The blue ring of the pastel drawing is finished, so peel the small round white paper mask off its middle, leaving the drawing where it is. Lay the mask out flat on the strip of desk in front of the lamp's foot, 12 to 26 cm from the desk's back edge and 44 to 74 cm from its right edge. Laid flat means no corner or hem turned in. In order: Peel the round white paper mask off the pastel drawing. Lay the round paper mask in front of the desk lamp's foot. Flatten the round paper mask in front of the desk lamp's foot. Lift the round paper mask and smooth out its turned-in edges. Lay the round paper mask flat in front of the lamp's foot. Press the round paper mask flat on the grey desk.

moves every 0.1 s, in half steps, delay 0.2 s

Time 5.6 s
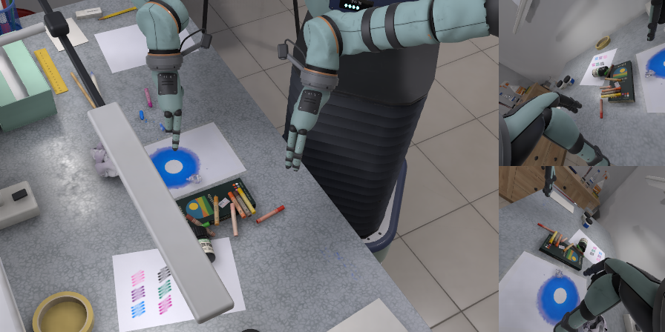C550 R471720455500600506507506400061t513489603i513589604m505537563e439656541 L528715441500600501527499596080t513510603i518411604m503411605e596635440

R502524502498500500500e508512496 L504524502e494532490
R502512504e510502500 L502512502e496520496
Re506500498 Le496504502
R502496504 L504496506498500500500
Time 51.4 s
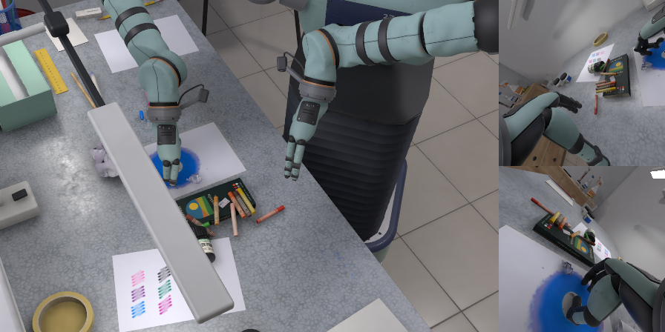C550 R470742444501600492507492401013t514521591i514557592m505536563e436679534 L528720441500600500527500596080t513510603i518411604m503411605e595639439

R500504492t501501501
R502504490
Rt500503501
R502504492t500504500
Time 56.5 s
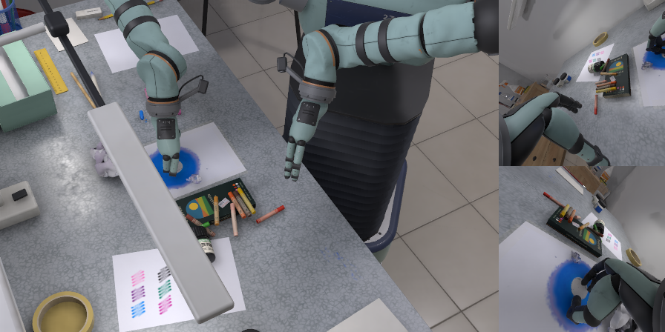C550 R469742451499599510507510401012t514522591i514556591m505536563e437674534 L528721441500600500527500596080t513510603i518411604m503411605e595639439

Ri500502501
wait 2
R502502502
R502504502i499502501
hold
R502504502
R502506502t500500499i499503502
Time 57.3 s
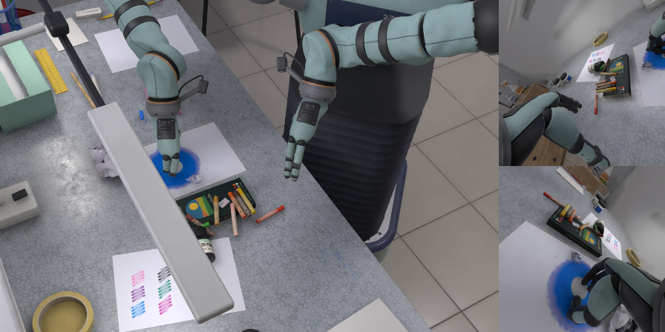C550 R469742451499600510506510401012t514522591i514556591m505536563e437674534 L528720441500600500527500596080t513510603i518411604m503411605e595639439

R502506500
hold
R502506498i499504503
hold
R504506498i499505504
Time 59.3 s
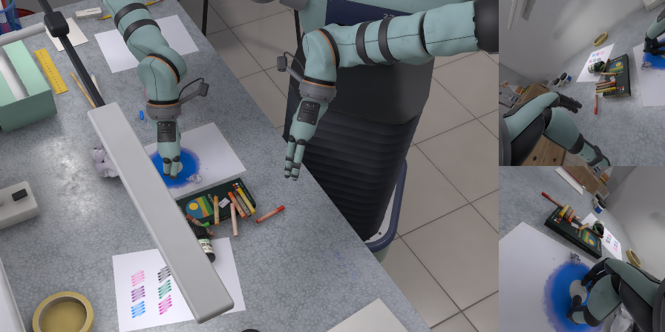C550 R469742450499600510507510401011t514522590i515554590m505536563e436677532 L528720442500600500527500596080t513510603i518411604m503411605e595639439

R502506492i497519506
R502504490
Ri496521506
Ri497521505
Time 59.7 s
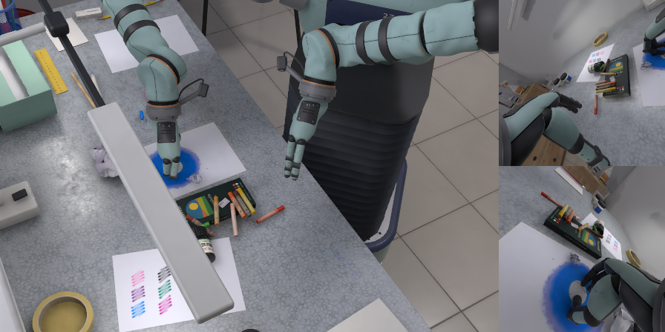C550 R469742449499600510507510401011t514522590i515554591m505536563e436678532 L528720442500600500527500596080t513510603i518411604m503411605e595639439

hold
Ri496522505
Ri496523504
Ri496524504
hold
Ri496525504
hold
Ri496525504
Ri496526504
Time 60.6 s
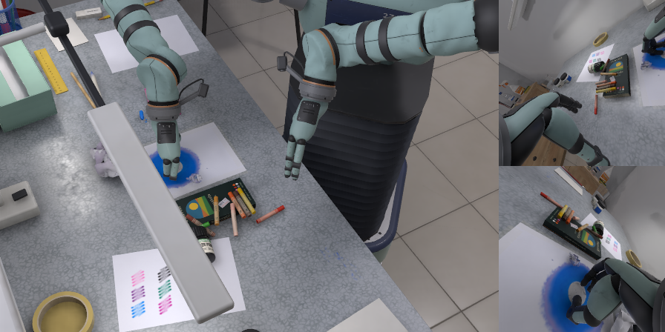C550 R469742449499600510507510401011t514522590i515555591m505536563e436678532 L528720442500600500527500596080t513510603i518411604m503411605e595639439

R500506500
R500504502i497521503
R500502502i497519503
R500500502i498515503
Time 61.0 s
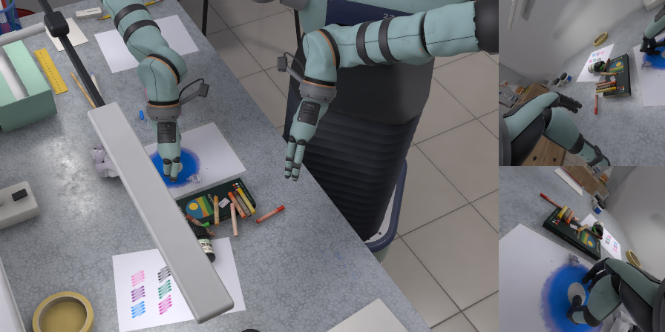C550 R470742449499600509507509401015t514522590i513563592m505536563e436677532 L528720441500600500527500596080t513510603i518411604m503411605e595639439

Ri498510503
R500502500i499507503
R500502500i499505503
Ri499502502 L502498500
Ri499500502
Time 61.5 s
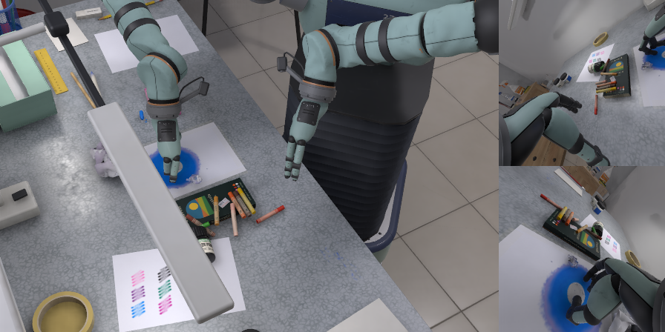C550 R470741449499600510507510401018t514522590i513567594m505536563e436676532 L528720441500600500527500596080t513510603i518411604m503411605e595639439

Ri500499502
Ri500497501
Ri500496501
Ri500495500
Ri501494499
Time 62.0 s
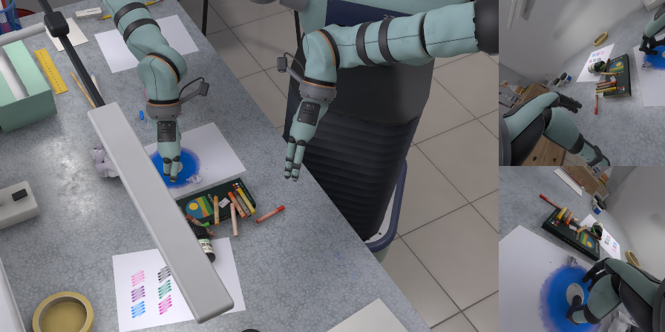C550 R470741448499600510507510401016t514522590i513564594m505536563e437676532 L528720441500600500527500596080t513510603i518411604m503411605e595639439

Ri501494498
R502500502i501494498
R502496498i501495499
R502490494
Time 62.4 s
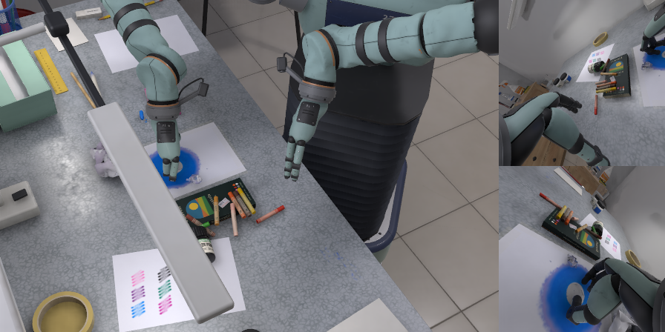C550 R469742449499599510507510401013t514522590i514558593m505536563e436677532 L528720441500600500528500596080t513510603i518411604m503411605e595639439

R504486494i500500499
R502488498500496500500
R502494504504484502500
R502500508506474502500
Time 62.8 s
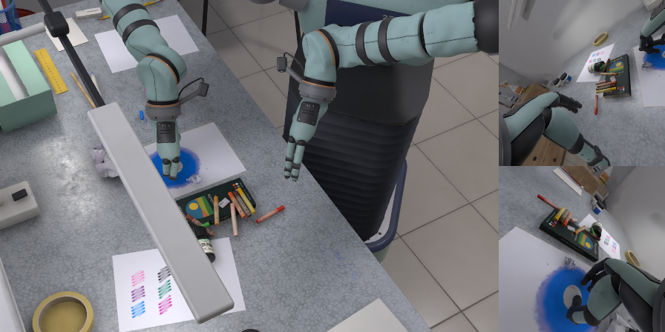C550 R469740447499599511508511401012t514522590i514556592m505536563e436677531 L528720441500600500527500596080t513510603i518411604m503411605e595639439

R502502506506470502500
R502502506506470502500
R502502506506470502500
R502502506506474500500
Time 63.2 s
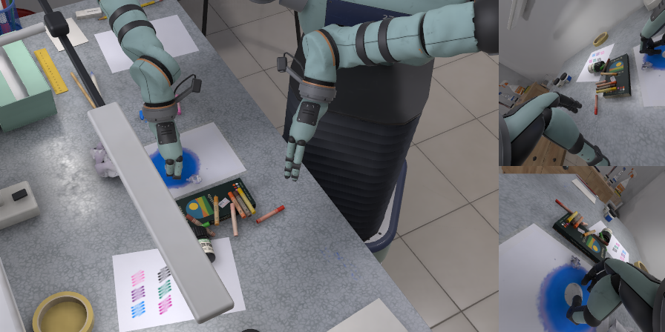C550 R469741449495599514529515406012t514522590i514556591m505536563e436678530 L528720441500600500527500596080t513510603i518411604m503411605e595639439

R502500504504486500500
hold
hold
R502498504
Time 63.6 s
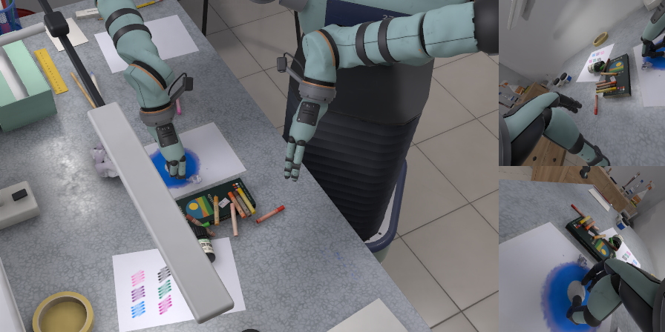C550 R469741449492598517540518410012t514522590i514556591m505536563e436679529 L528720441500600500527500596080t513510603i518411604m503411605e595639439

R504498506498502500500
R504498506
R502496506500500500500
R502494504508500502500
R502490502514500506500
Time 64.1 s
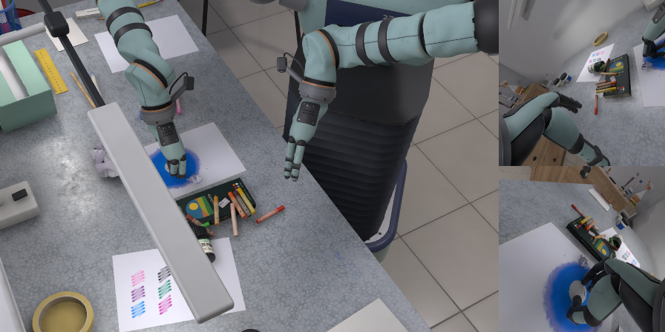C550 R470742450493598516540518410012t514522590i514557591m505536563e436678530 L528720441500600500527500596080t513510603i518411604m503411605e595639439

R502488500518500508500
R502488500520500510500
R502488502520500510500
R502488502520500510500
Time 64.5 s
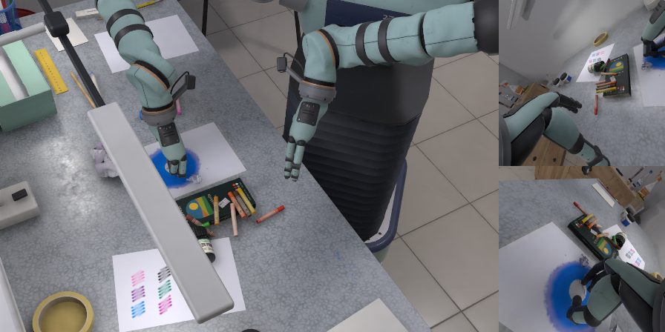C550 R469740451488596527538529412012t514522590i514557591m505536563e436680525 L528720441500600500527500596080t513510603i518411604m503411605e595639439

R502492502516500508500
R502494502510500504500
R502494502504500502500
hold
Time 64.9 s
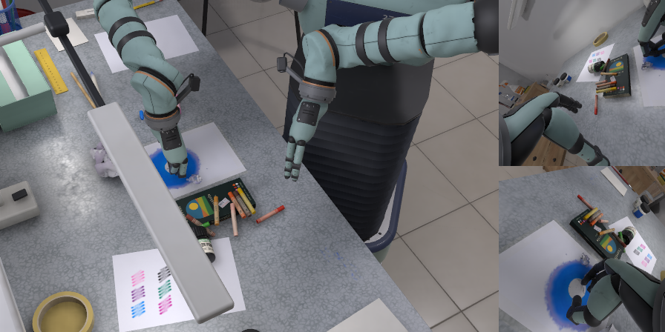C550 R469739451483590539536543417012t514522590i514557591m505536563e437682519 L528720441500600500527500596080t513510603i518411604m503411605e595639439

hold
R502500498490506496500
R502502496478510492500
R502504496474514490500
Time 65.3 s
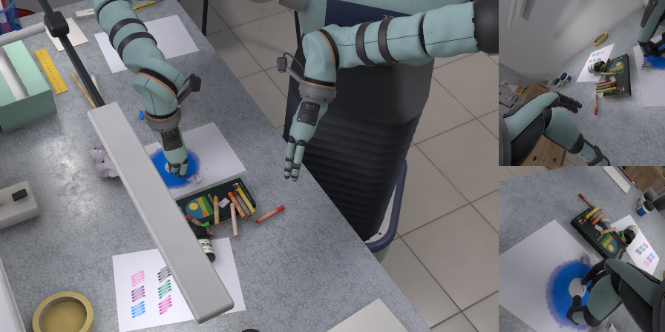C550 R469738451483590539536543417012t514522590i514557591m505536563e437682520 L528720441500600500527500596080t513510603i518411604m503411605e595639439

R500506498474516490500
R500508500474516492500
R500508502474514494500
R500504504482508496500
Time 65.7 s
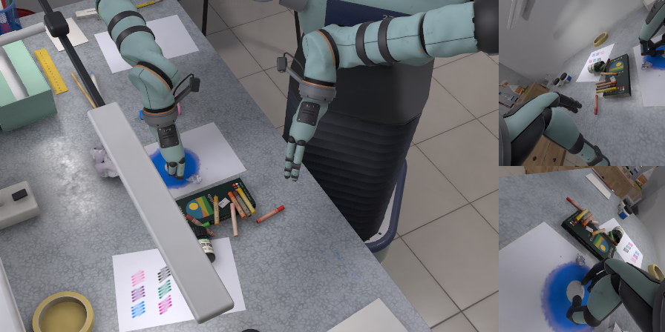C550 R469740450493597523528524407012t514522590i514557591m505536563e436679529 L528720441500600500527500596080t513510603i518411604m503411605e595639439

R502500506492502498500
R502498506
R500498504
hold
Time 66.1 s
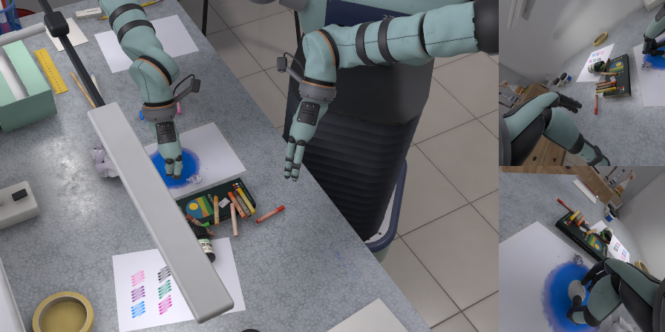C550 R469742450497599512524513404012t514522590i514557591m505536563e437676532 L528720441500600500527500596080t513510603i518411604m503411605e595639439

hold
hold
R502494502506500500500
R502490504514500502500i500500501
